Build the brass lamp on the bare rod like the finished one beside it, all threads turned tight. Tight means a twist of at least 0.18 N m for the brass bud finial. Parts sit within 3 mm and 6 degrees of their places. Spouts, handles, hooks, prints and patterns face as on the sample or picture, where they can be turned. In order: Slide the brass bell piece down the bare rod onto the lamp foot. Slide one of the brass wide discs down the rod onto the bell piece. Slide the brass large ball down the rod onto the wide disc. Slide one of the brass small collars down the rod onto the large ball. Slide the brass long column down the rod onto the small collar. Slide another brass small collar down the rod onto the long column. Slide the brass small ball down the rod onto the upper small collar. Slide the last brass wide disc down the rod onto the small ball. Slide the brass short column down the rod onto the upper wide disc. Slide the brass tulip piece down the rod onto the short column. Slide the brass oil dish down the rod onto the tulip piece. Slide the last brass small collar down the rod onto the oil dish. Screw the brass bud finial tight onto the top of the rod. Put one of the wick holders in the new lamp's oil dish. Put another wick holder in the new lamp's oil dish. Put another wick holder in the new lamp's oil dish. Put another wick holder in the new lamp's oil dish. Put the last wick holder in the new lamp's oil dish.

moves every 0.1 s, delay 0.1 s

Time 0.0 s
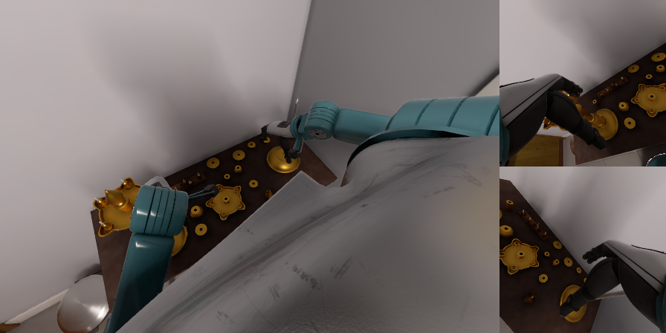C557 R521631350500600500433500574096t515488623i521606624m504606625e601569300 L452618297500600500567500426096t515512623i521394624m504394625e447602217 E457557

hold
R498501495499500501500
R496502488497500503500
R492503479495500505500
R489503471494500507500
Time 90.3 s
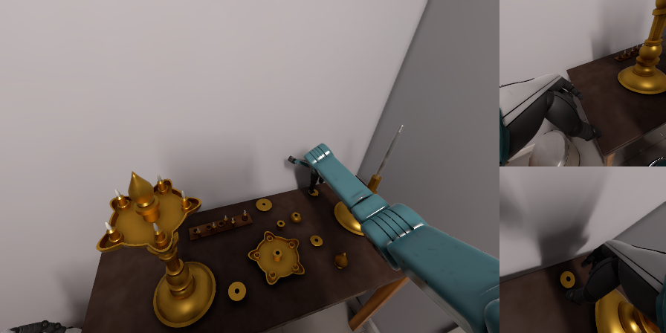C538 R564635393497600502568500573038t515510624i515583625m506544574e567582302 L405628269547587514528500404048t515496625i515410626m506456574e400590168 E482538

R500509502t500505500i500495500
R499517504
R499518504t500505500i500495500
R499516503t500504500i500495500
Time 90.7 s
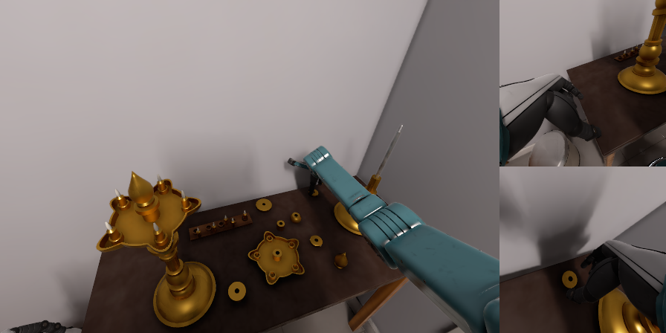C538 R564639394497600502568500573032t515514624i515579625m506544574e564581303 L405628269547587514528500404048t515496625i515410626m506456574e400590168 E482538

R500513502t500504500
R500510501t500499500i500499500
R499507500t500504500i500496500m500500499
R500504500t500501500i500499500m500500501
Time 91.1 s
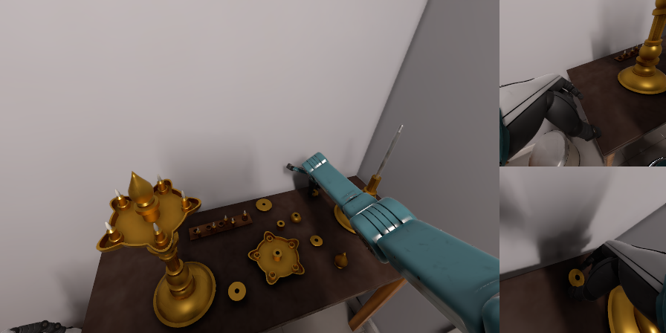C538 R564644395497600502568500573028t515516624i515575625m506544574e562580305 L405628269547587514528500404048t515496625i515410626m506456574e400590168 E482538

R500502500t500504500i500496500m501500500
Rt500501500i500501500m500500501
hold
Ri500502500
Rt500502500i500498500
R500501500t500505500i500496500
R500500500
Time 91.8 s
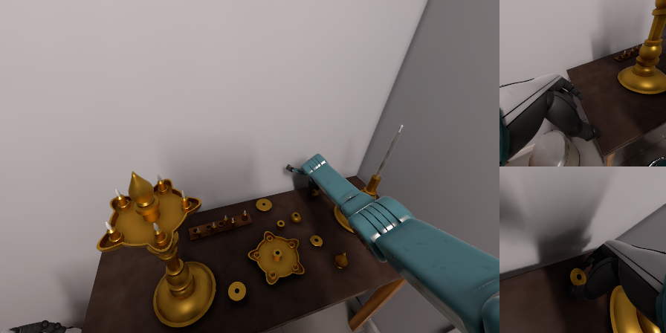C538 R564645395497600503568500573024t515520624i515574625m506544575e561579305 L405628269547587514528500404048t515496625i515410626m506456574e400590168 E482538

Rt500505500i500495500
Rt499500500i500499500
Rt500505499i500494499m500500499
Rt501510498i501489498m500500497
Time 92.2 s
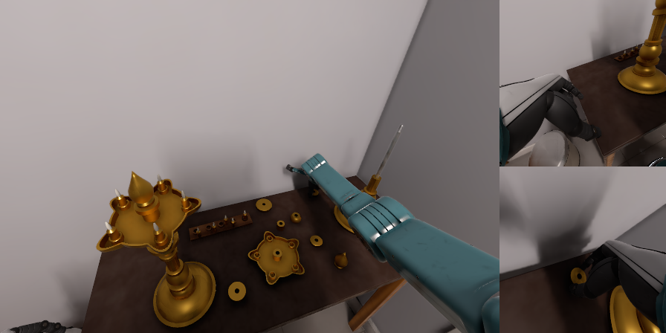C538 R564645395497600503568500573019t515523624i515571625m506544574e561579305 L405628269547587514528500404048t515496625i515410626m506456574e400590168 E482538

Rt501514497i501486497
Ri502487497m500500497
Rt501515497i502486497m500500497
Rm500500497
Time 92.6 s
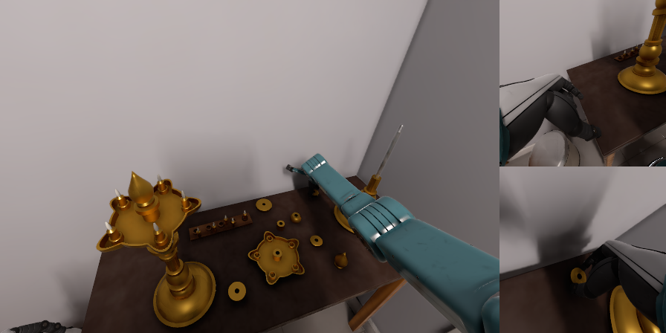C538 R564645395497600503568500573018t515524624i516570625m506544570e561579305 L405628269547587514528500404048t515496625i515410626m506456574e400590168 E482538

R500499500m500500497
R500494500m500500497e498494499 L500494500e495490499
R501485500e493482499 L500486500e491479498
R500476501i501485496m500500497e490472500 L500479499e490471498
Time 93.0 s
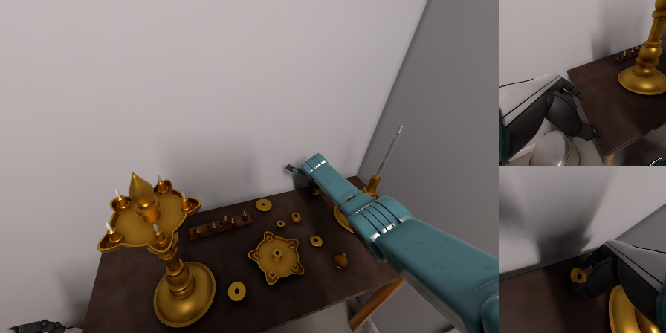C538 R564644395497600503568500573017t515524624i516570625m506544567e560579305 L404627270547587514528500404048t515496625i515410626m506456574e397588168 E482538

R499476500e490469500 L500478499e490471498
R500481500m500500497e489465503 L500481500e492473499
R500489500e484456509 L500489501e493478500
R499497499e488471508 Le495487500
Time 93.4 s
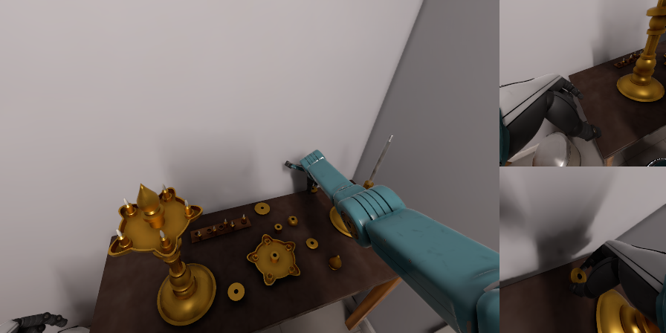C538 R563644399497600503568500573017t515524624i514570625m506544563e554571310 L404628273547587514528500404048t515496625i515410626m506456574e393585171 E482538

Rm500501499e496492502
L500500500
R501499501
hold
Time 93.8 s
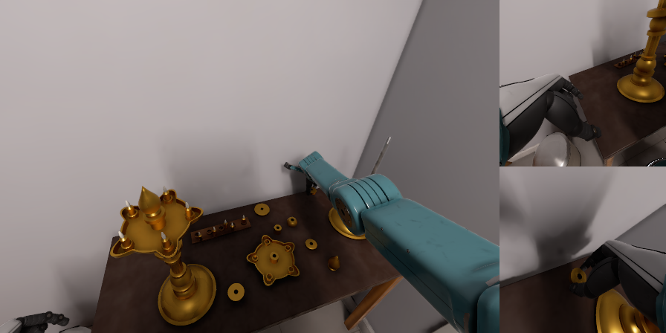C538 R563645398497600503568500573018t515524624i514570625m506545563e553570311 L403628273547587514528500404048t515496625i515410626m506456574e392584171 E482538

R501497500500499500500e505509496
R504492498e516527487
R507487496500498500500
R509479493500496500500
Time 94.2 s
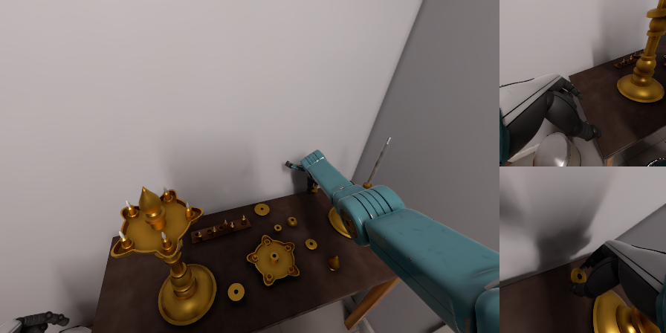C538 R564642398497600503567500574018t515524624i514570625m506545563e558578307 L403628273547587514528500404048t515496625i515410626m506456574e392584171 E482538

R511467492500494500500
R511457490500493500500
R511449490500492500500
R509445490500491500500
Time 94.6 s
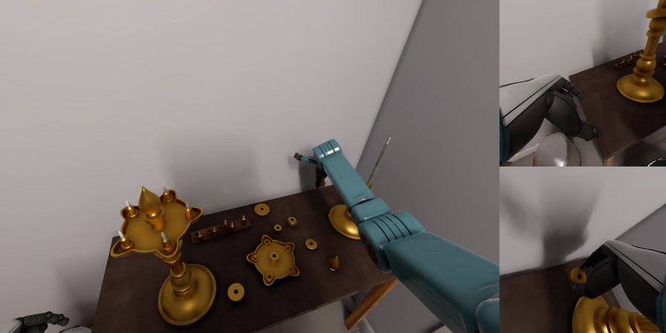C538 R569626393497600502559500581018t515524624i514570625m506545563e568585300 L403628273547587514528500404048t515496625i515410626m506456574e392584171 E482538

R508444491500490500500
R507445491500490500500
R507444492500490500500
R507443492500489500500
